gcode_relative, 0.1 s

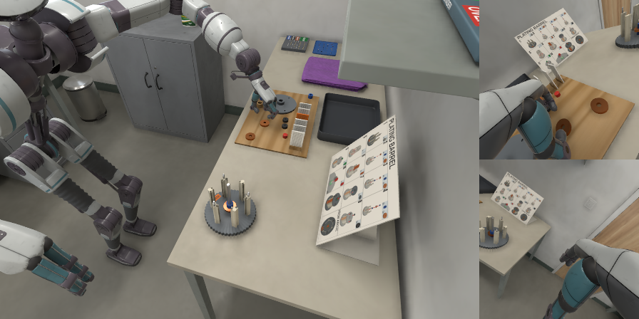R 515 -496 339, 0 0 -100, 100 0 0, 119, tips 21 -14 152, 30 130 154, 6 130 155. L 738 407 60, -1 -7 -100, -91 41 -2, 30, tips 24 -24 134, 24 -93 136, 8 -55 93. Base. Camera 915 -585 844, -20 65 -73, 96 27 -2

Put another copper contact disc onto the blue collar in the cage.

T2 G91 G1 X-0.1 Y3.3 Z-4.5 A0.0 B0.0 C0.0 S29.7
